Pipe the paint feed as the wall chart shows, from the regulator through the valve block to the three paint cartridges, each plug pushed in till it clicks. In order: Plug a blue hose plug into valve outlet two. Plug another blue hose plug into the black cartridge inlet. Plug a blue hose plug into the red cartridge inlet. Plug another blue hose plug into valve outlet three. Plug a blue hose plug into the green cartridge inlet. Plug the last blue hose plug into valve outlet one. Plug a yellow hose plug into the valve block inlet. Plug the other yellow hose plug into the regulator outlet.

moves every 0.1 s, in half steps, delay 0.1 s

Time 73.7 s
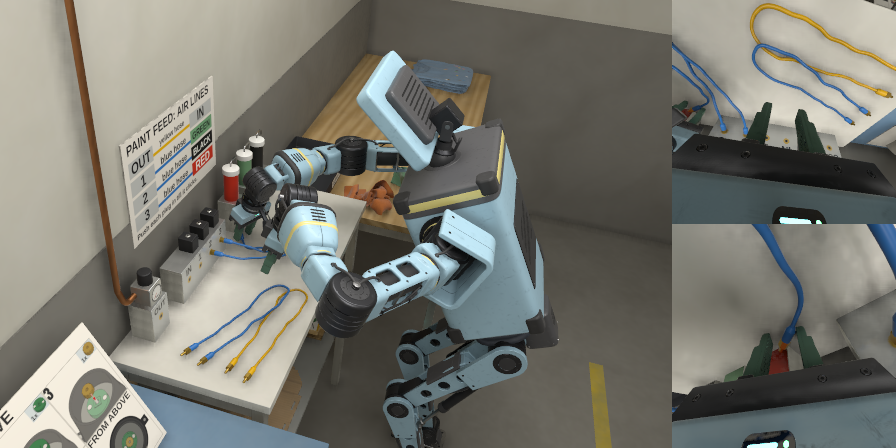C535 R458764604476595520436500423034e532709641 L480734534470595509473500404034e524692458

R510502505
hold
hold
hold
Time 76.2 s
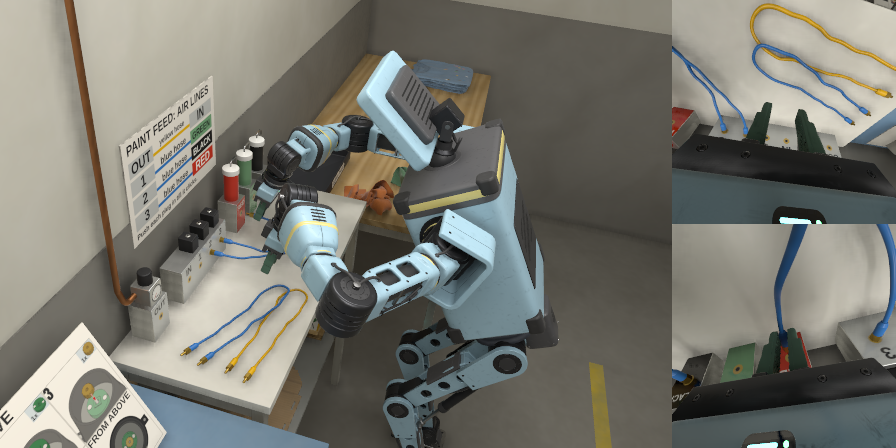C535 R468752610469595504473495404012e536705665 L480734534470595509473500404034e524692458

hold
L500500500
hold
hold
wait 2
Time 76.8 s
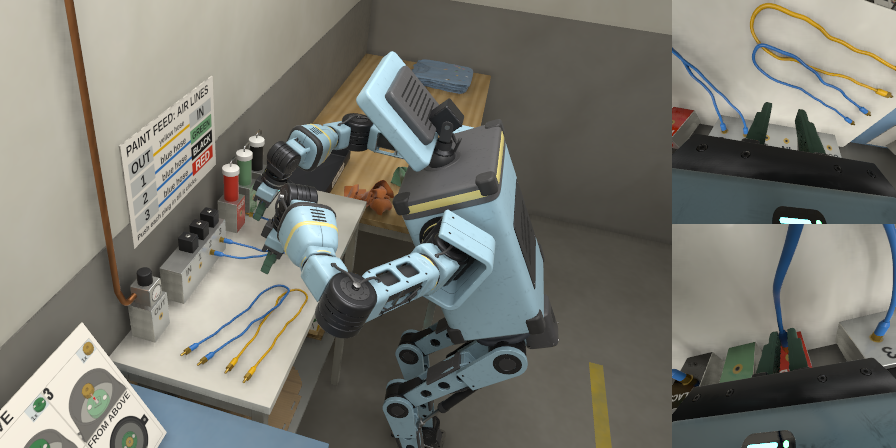C535 R468752610469595504473495404012e536704665 L480734534470595509473500404034e524692458

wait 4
R490502503
R481504506499500498500
R481502506
R483500505
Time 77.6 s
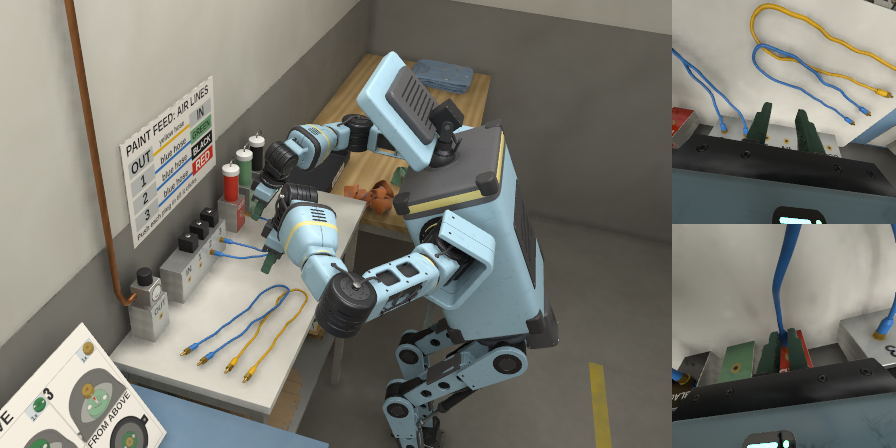C535 R466752611469595504473495404012e536705664 L480734534470595508473500404034e524692458

R485500505
R485500505
R481500506500500500500
R479500506499500498500
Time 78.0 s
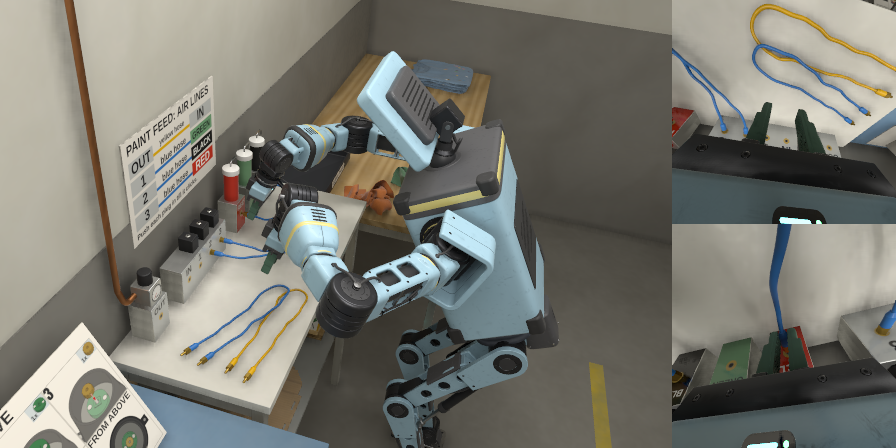C535 R463752612470595503473495404012e535705662 L480734534470595509473500404034e524692458

R477500507499500498500
R474500510
R476502509502500508500
R479504506503500516500
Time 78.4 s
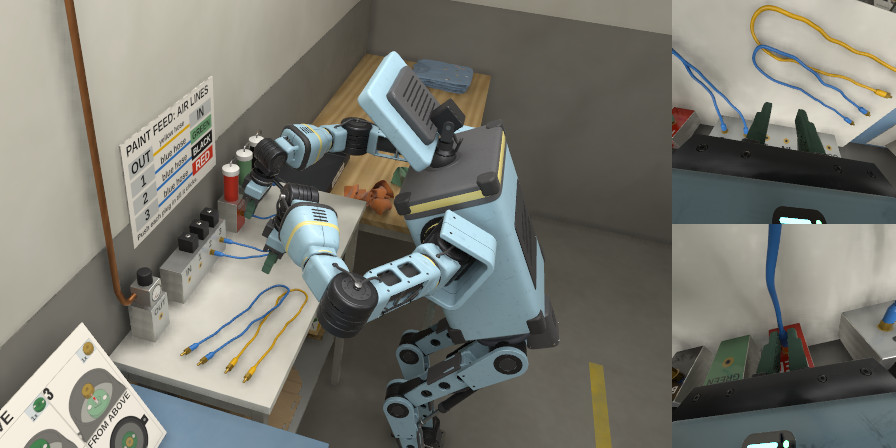C535 R461752612474596503473495404012e535705659 L481734534470595509473500404034e524692458

R479506506504500520500
R479506506503500518500
hold
hold
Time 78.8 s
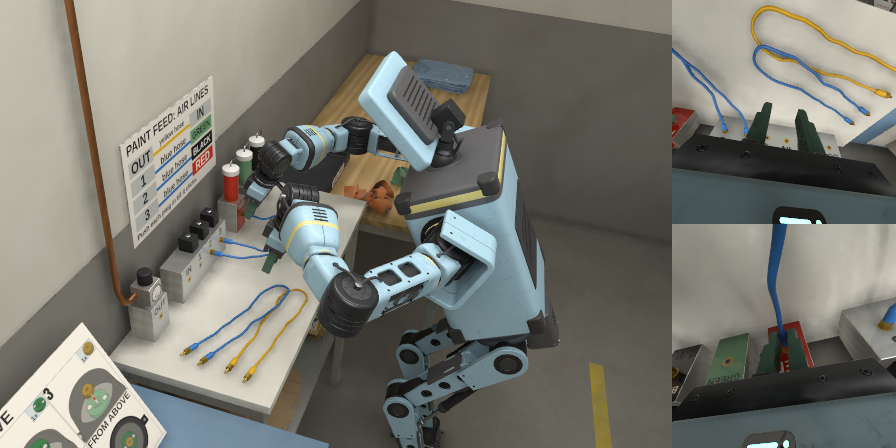C535 R461752612466594505473495404012e535705661 L481734534470595509473500404034e524692458

R479506506502500508500
R481506506502500506500
R492504502498500501500
R504502499496500495500
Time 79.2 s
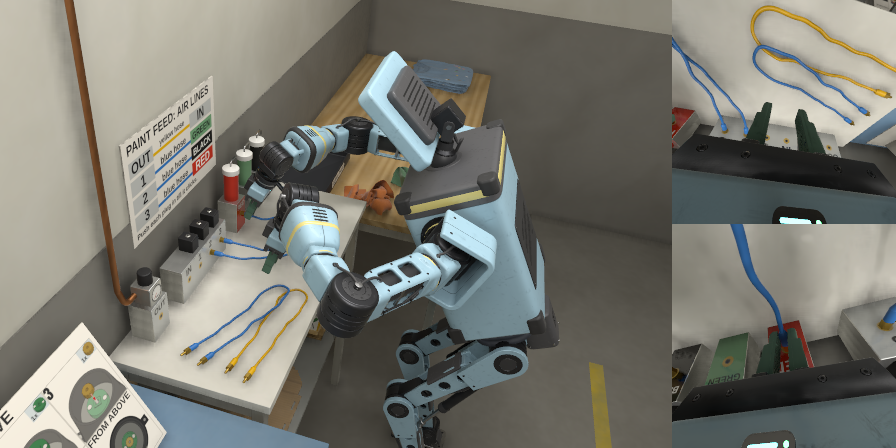C535 R461752612465594506473495404012e535705661 L481734534470595509473500404034e524692458

R506502498498498494500
hold
R504502499
R504502499499500498500
